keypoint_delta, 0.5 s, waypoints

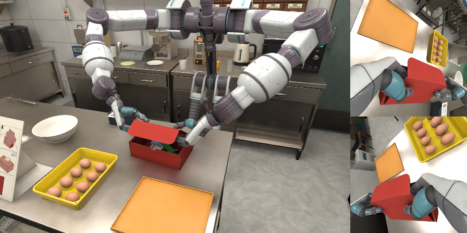R -149 514 856, 96 28 -4, -25 79 -56, 7, tips 21 43 152, 28 71 154, 6 70 153. L -8 512 794, -68 28 68, 24 -79 56, 3, tips 21 -47 152, 29 -70 154, 6 -70 153. Base. Camera 1464, -1 49 87, 100 2 0

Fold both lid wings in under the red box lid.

R467499518505485512494518488t501492501i500513500m500513501 L498501501500503498502496503t502477491i500514495m501510495 B500500500
